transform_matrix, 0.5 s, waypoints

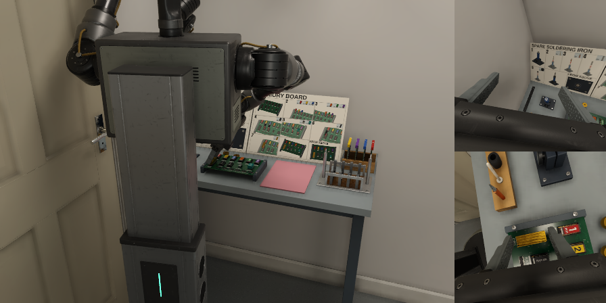R 514 7 54, 8 47 -88, 98 -17 0, 63. L 553 140 499, 74 31 -60, 5 -91 -41, 110. Base. Camera -1029 -364 749, 90 18 -39, 19 -98 -1
right matrix: 0.155 0.985 0.080 0.514 0.868 -0.174 0.465 0.007 0.472 -0.003 -0.882 0.054; gripper: 0.063
left matrix: 0.673 0.054 0.737 0.553 -0.269 -0.911 0.313 0.140 0.689 -0.409 -0.599 0.499; gripper: 0.110
base: 0.000 0.000 0.000

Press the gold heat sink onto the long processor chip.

right matrix: 0.165 0.978 0.131 0.513 0.878 -0.206 0.431 0.000 0.449 0.044 -0.893 0.101; gripper: 0.090
left matrix: 0.674 0.055 0.736 0.552 -0.268 -0.911 0.314 0.140 0.688 -0.409 -0.600 0.498
